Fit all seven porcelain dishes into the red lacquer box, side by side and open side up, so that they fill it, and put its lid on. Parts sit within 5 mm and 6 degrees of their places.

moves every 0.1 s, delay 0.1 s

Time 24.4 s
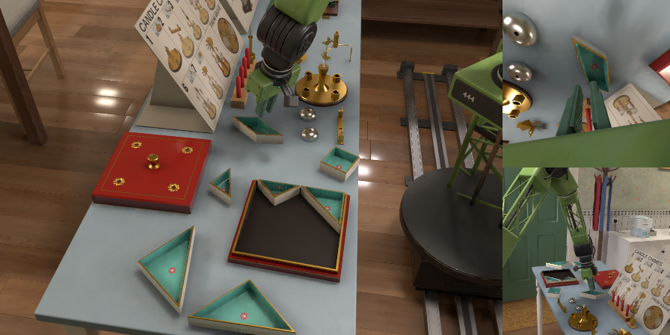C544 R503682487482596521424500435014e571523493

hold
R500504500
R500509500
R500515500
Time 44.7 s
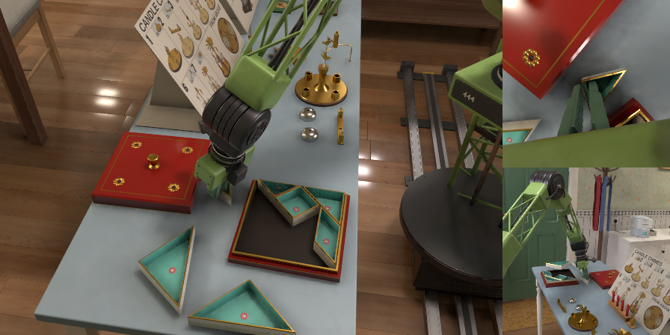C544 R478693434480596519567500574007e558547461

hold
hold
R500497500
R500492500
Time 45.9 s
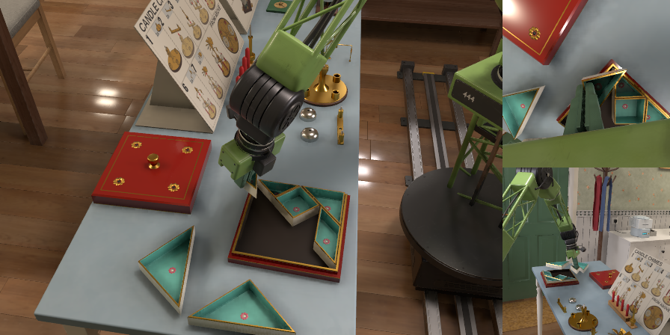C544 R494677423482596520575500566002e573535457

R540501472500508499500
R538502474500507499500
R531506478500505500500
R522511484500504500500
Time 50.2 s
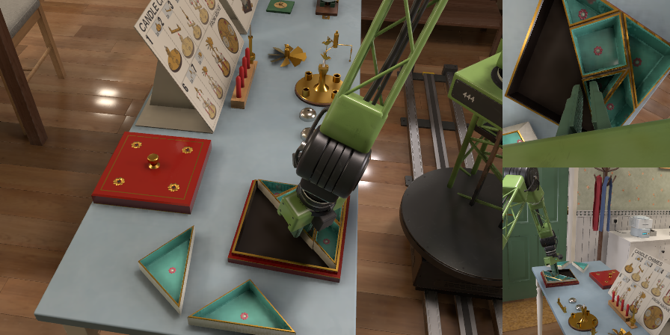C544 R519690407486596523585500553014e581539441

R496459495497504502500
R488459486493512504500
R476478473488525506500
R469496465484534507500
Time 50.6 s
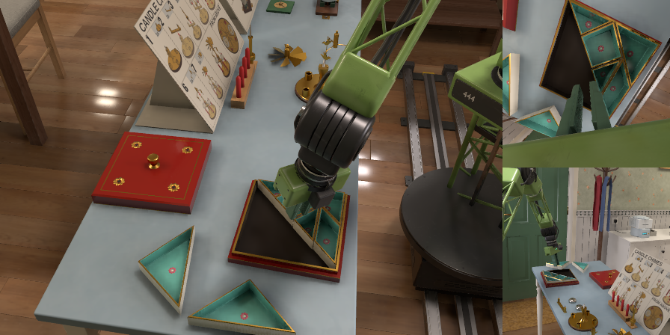C544 R515674402484597518591508540014e586532447

R469502465482538506500
R472499467481539505500
R472501468481539503500
R472502468481538502500
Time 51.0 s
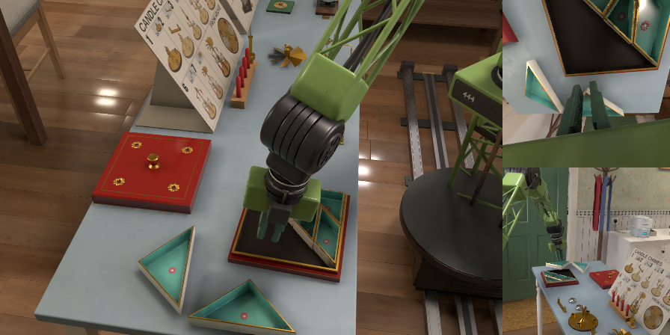C544 R502674387481598502596519480014e581537445

R471504467481538501500
R473510469482535500500
R477518474486529498500
R483520482490521498500
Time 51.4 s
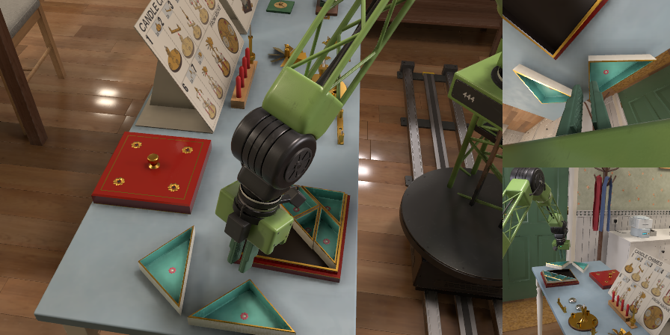C544 R490677374478597487570507429014e574544442

R492516491495511499500
R499507497498504500500
R500503499499501500500
hold
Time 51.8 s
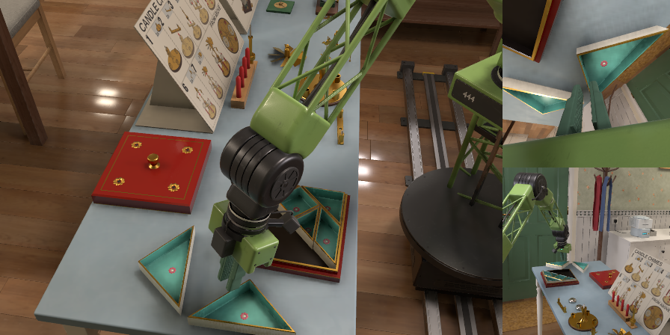C544 R487682370477596484559500419014e570550439

hold
hold
hold
R500504500
R500509500
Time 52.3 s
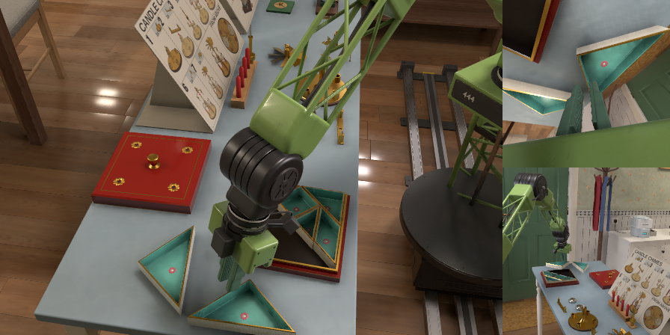C544 R487683370477596484559500419014e570550439

R500515500
R500517500
R500517500
R500515500
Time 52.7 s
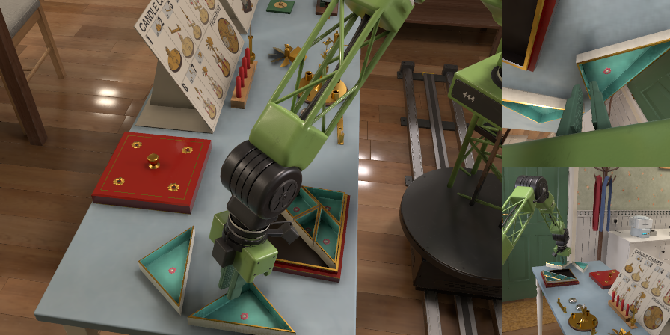C544 R487689370478596484559500419014e568553438

R500510500
R500506500
hold
hold
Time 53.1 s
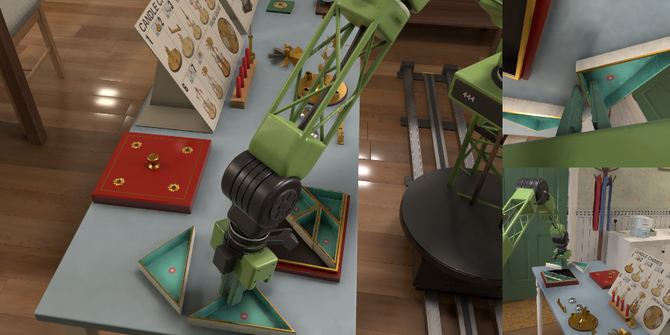C544 R487693370477596484559500419014e567555436

hold
R500500500500500500486
hold
hold
hold
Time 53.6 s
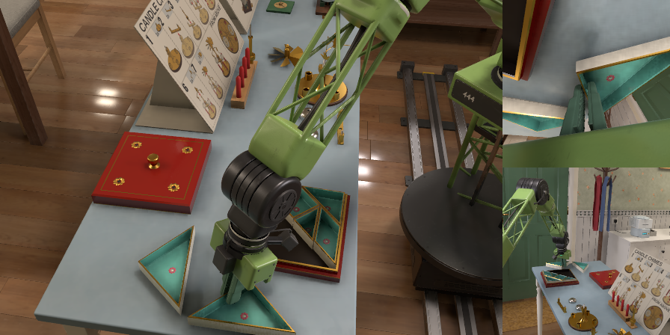C544 R487693370477596484559500419003e567555436

hold
hold
R500499500
R500495500
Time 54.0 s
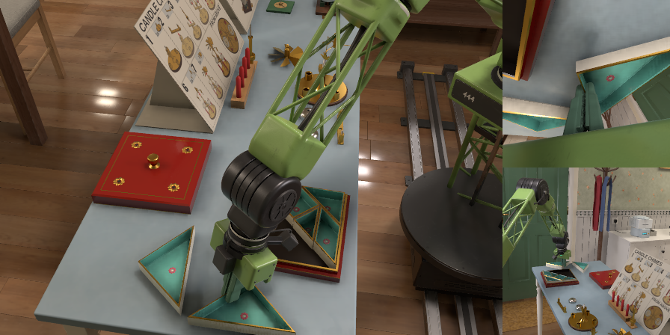C544 R487693370477596484559500419003e567555436

R501488501
R503475504
R506464510500501500500
R513467522500502500500
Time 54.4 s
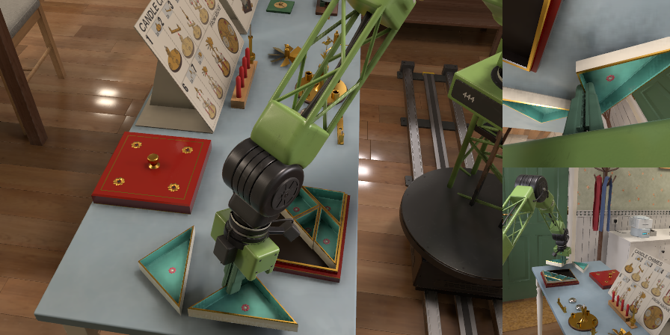C544 R488685371477596484559500419003e569552438

R520478534500502499500
R523489540500502499500
R525496542500502500500
R524501542500502500500
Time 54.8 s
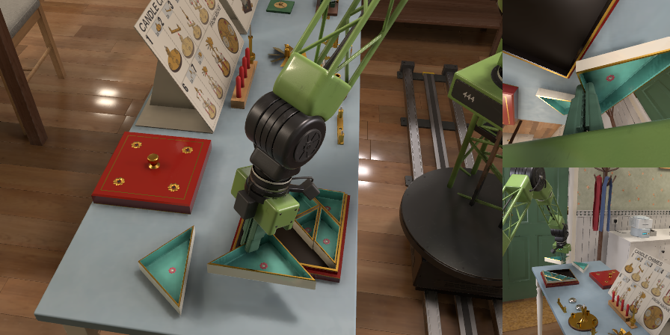C544 R496677386477596484556500417003e576539448

R522502538500502499500
R517508529500502499500
R511513519
R505512509
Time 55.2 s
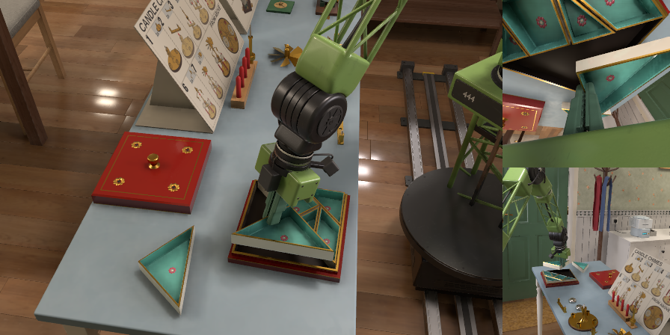C544 R505680401476596485554500416003e580531456

R502506503
hold
hold
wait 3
R500501500
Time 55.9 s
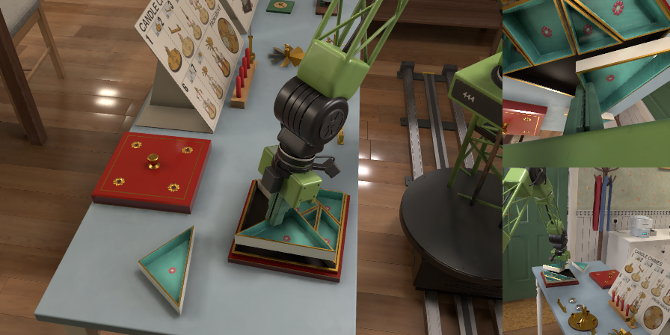C544 R506682403477596485554500416003e579531456

R500504499
R500505499
R500505500
R500504501
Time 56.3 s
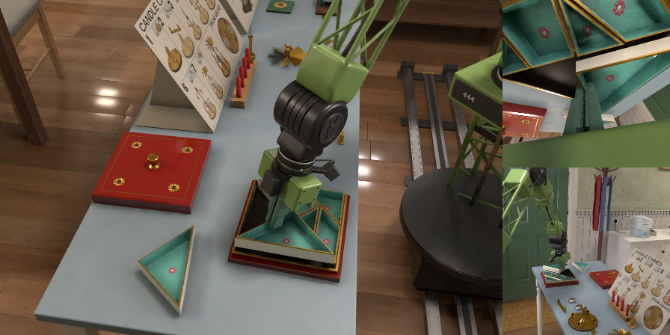C544 R506684403477596485554500416003e578532455

R501505501
R502505500
R501505500
R500505500
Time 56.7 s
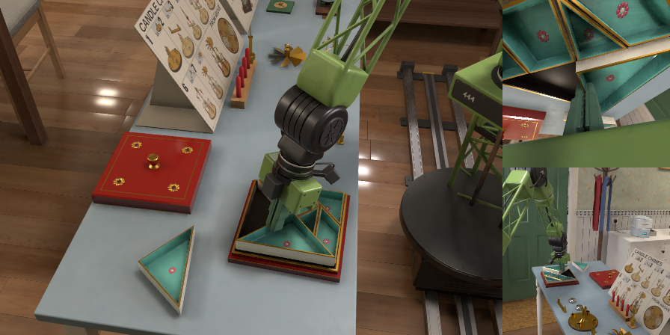C544 R506687403477596485554500416003e577534455

R500505500
R500505499
R500505499
R500505499
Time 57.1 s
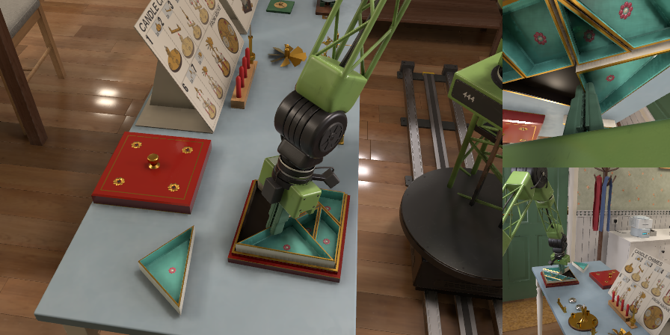C544 R506689403477596485554500416003e576535454

R501504500
R501504500
R500504500
R500504500
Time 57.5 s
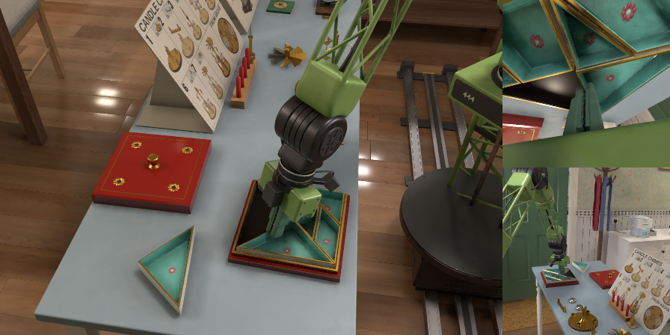C544 R507691403477596485554500416003e575536453

R500499500
hold
hold
R500500500
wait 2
R500500500500500500510
R500500500500500500508
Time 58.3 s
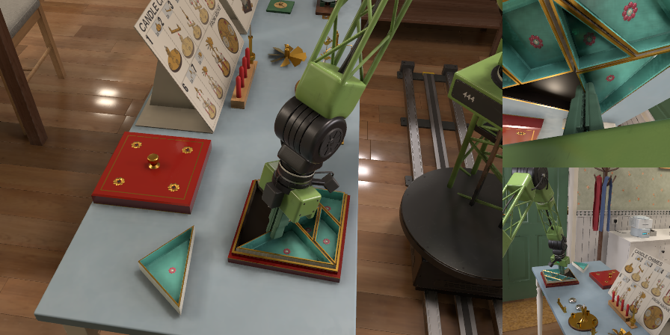C544 R506691403477596485554500416003e575536453

hold
hold
hold
R500494500
